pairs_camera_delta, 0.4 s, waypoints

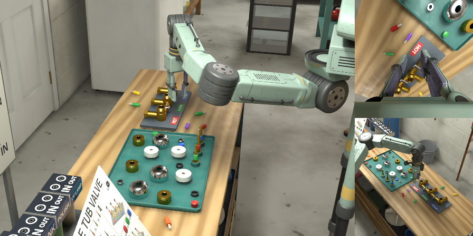R 2 -85 1737, -1 88 48, -90 20 -39, 32. Camera 869, 1 -88 -47

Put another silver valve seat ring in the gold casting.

position x=+9 y=+68 z=-90 rotation rx=-0.4 ry=+24.1 rz=+13.3
